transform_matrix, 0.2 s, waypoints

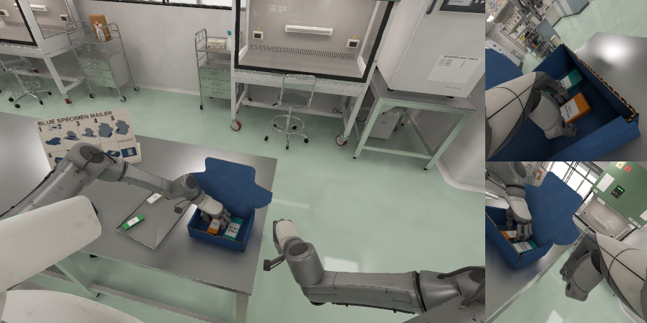R 525 -206 164, 24 9 -97, 90 35 26, 0, tips 23 48 87, 19 51 134, 7 47 81, -11 44 72. L 613 58 20, 8 -3 -100, 2 100 -3, 57, tips 13 -14 134, 25 -87 135, 7 -88 135, -11 -87 131. Base. Camera 83 -193 894, 72 19 -66, 28 -96 3
right matrix: -0.362 0.901 0.242 0.525 0.932 0.350 0.091 -0.206 -0.002 0.258 -0.966 0.164; gripper: 0.000; thumb: 0.023 0.048 0.087; index: 0.019 0.051 0.134; middle: 0.007 0.047 0.081; ring: -0.011 0.044 0.072
left matrix: -0.997 0.017 0.076 0.613 0.015 0.999 -0.033 0.058 -0.076 -0.032 -0.997 0.020; gripper: 0.057; thumb: 0.013 -0.014 0.134; index: 0.025 -0.087 0.135; middle: 0.007 -0.088 0.135; ring: -0.011 -0.087 0.131
base: 0.000 0.000 0.000

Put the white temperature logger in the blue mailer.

right matrix: -0.362 0.901 0.241 0.525 0.932 0.350 0.091 -0.206 -0.003 0.258 -0.966 0.164; thumb: 0.022 0.048 0.088; index: 0.019 0.052 0.135; middle: 0.007 0.048 0.080; ring: -0.011 0.043 0.072
left matrix: -0.997 0.017 0.076 0.613 0.015 0.999 -0.033 0.058 -0.076 -0.032 -0.997 0.043; middle: 0.007 -0.087 0.135; ring: -0.011 -0.088 0.131
